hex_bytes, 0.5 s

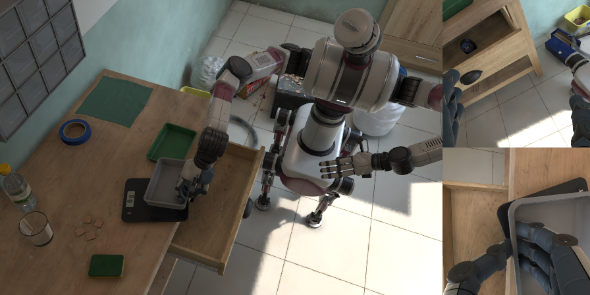R -29 1029 619, -29 95 -14, -95 -26 20, 0, tips 0 -9 143, 23 5 146, 0 5 146, -23 4 146. L 489 1084 795, -73 60 32, 63 41 66, 126, tips 0 76 145, 23 -74 147, 0 -74 147, -23 -74 147. Camera 1301, 6 79 62, 100 -8 0

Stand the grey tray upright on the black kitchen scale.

7C4860A4A6D377A56BFFE8007ED80F8007F47FF800800800800805813800800800800800800000800800800800800800800800800800800800
